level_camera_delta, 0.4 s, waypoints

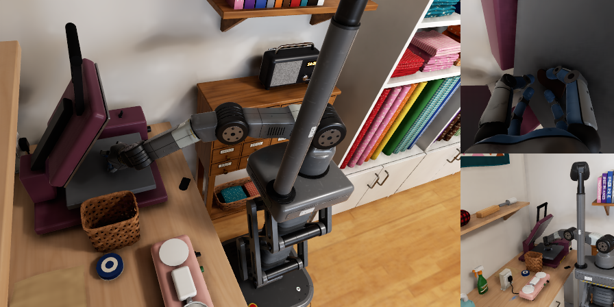R -312 799 719, -57 64 52, -14 55 -83, 28, tips 0 -15 123, 28 0 123, 0 26 124, -17 0 122. Camera 925, 8 71 70, 99 -12 0

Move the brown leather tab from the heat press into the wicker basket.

R500485499500500500479t500506497i485500496m500483494r509500496
